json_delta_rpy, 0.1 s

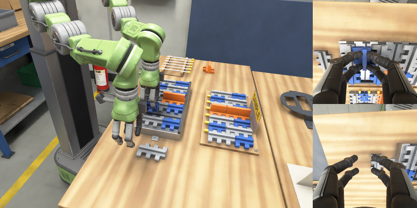R 590 -383 971, 0 0 -100, -23 97 0, 32, tips 19 -24 146, 18 24 146, -18 23 146, -18 -24 146. L 537 -161 943, 0 0 -100, -25 97 0, 7, tips 19 10 145, 18 -13 145, -18 -12 146, -18 11 146. Base. Camera 877 -775 1434, -37 73 -58, 88 47 3

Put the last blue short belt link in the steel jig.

{"left": {"grip": 0.00}}
